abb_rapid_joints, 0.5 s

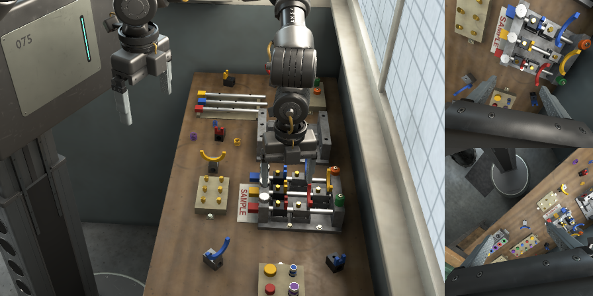R joints 134 -5 -96 119 -57 32 -138, 311 42 406, 0 0 -100, 0 100 0, 110. L joints 98 30 -117 100 -65 1 106, 531 240 163, 4 0 -100, 80 60 3, 90. Torso joints 875. Base. Camera 875 -577 964, -42 65 -63, 84 54 0
T_ROB_R: MoveAbsJ [134.1,-5.2,-95.7,119.2,-57.3,32.4,-138.2], vmax, fine, tool0;
T_ROB_R: g_MoveTo 110.0;
T_ROB_L: MoveAbsJ [97.5,30.0,-116.8,99.8,-65.2,0.7,106.0], vmax, fine, tool0;
T_ROB_L: g_MoveTo 90.0;
Set_torso [874.6];
Set_base [0.0,0.0,0.0];

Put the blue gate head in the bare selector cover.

T_ROB_R: MoveAbsJ [134.1,-5.3,-95.7,119.1,-57.2,32.5,-138.2], vmax, fine, tool0;
T_ROB_L: MoveAbsJ [89.6,20.9,-117.0,76.2,-56.7,-2.3,107.4], vmax, fine, tool0;
T_ROB_L: g_MoveTo 54.2;
